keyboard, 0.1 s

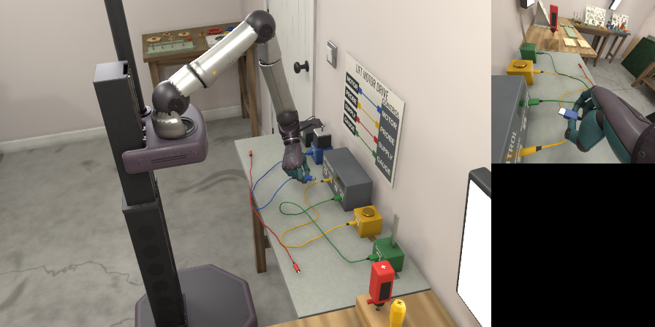R 150 957 1281, 38 91 -13, -33 0 -95, 5, tips 17 33 107, 18 59 109, 7 46 62, -11 43 55, -22 42 50. Base. Camera 1044, -4 56 83, 100 7 0

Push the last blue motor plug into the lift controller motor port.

> d4 f6 w16 q4 x5
